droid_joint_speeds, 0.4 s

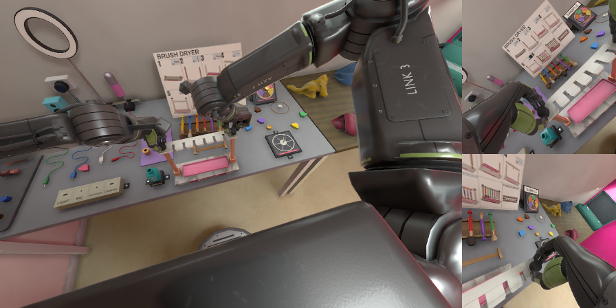R joints 115 20 -118 114 -99 93 -37, 443 -123 226, 0 0 -100, 60 -80 0, 20, tips 15 29 124, 23 65 125, 6 65 125, -10 41 65, -21 39 59. L joints 98 47 -100 127 56 -72 76, 442 121 227, 0 0 -100, -98 20 0, 21, tips 15 -28 125, 24 -64 126, 6 -63 126, -10 -40 66, -22 -39 59. Torso joints 448. Base. Head -16 56. Camera 91 -18 625, 53 -15 -83, -27 -96 0

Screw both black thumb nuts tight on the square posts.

[-0.10, -0.21, 0.04, -0.51, 0.60, 0.32, 0.73, 0.98, 0.002, 0.016, -0.008, -0.001, -0.014, -0.004, -0.002, -0.011, -0.005, 0.000, 0.000, -0.012, 0.003, 0.003, -0.008, 0.01, 0.27, 0.00, -0.20, 0.60, 0.78, -1.62, 0.95, 0.001, -0.014, -0.002, -0.003, 0.005, -0.002, 0.000, 0.005, -0.002, 0.000, 0.000, -0.013, 0.004, -0.003, -0.011, -0.003, 0.000, 0.000, 0.000, 0.00, 0.00]
